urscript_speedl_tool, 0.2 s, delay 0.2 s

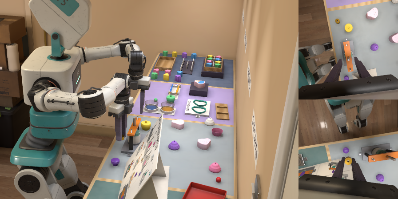R -90 906 1594, 0 100 1, 46 -1 89, 27. L -36 866 1773, 0 100 1, 98 0 -18, 50. Base. Camera 1049, 1 42 91, 100 -4 0

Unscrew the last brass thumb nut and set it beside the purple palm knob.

speedl(in_tool([-0.075, -0.117, 0.048, 0.01, 0.01, 1.97]), a=5) # right
rq_move(255) # right
speedl(in_tool([0.000, 0.000, 0.000, 0.00, 0.00, 0.00]), a=5) # left
rq_move(155) # left
set_base([0.000, 0.000, 0.00])
